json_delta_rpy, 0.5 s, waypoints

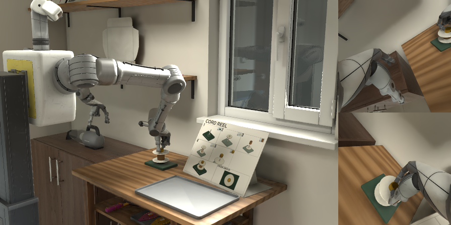R 692 -18 84, -1 3 -100, 93 38 0, 12, tips 17 31 122, 18 71 123, 7 47 73, -11 44 65. L 517 289 218, 0 0 -100, -99 -12 0, 104, tips 9 11 133, 26 -112 135, 7 -113 135, -11 -43 71. Base. Camera -704 -1446 673, 70 69 -19, 70 -72 -1

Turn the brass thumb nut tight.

{"right": {"position": {"x": 1.1, "y": -0.3, "z": 1.2}, "rotation": {"roll": -1.2, "pitch": 0.5, "yaw": -63.4}, "grip": 0.00, "thumb": {"thumb_x": 0.0, "thumb_y": 8.2, "thumb_z": -2.1}, "index": {"index_x": 0.9, "index_y": -8.1, "index_z": -2.9}, "middle": {"middle_x": 0.0, "middle_y": 0.0, "middle_z": -4.4}, "ring": {"ring_x": 0.0, "ring_y": 1.7, "ring_z": -4.1}}, "left": {"position": {"x": 0.1, "y": -0.1, "z": -0.1}, "thumb": {"thumb_x": 0.0, "thumb_y": 0.1, "thumb_z": 0.0}, "index": {"index_x": -0.1, "index_y": 0.3, "index_z": 0.6}, "middle": {"middle_x": -0.1, "middle_y": 0.9, "middle_z": -0.8}, "ring": {"ring_x": 0.0, "ring_y": 0.0, "ring_z": 0.1}}}
